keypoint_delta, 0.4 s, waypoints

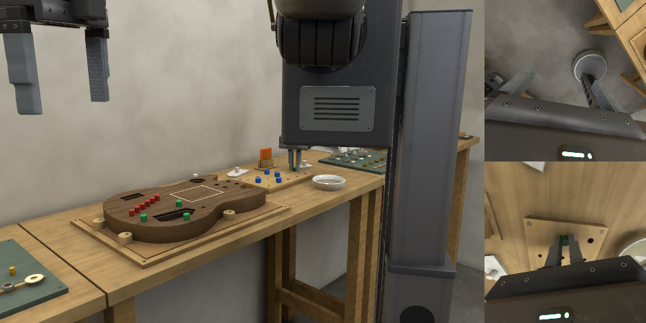R 192 407 1542, 0 100 0, 90 0 -43, 14. L -187 39 459, 0 100 0, 23 0 97, 110. Base. Camera 443, 0 24 97, 100 1 0

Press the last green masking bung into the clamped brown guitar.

R498460496507500498494500504 L500500500 B500500500
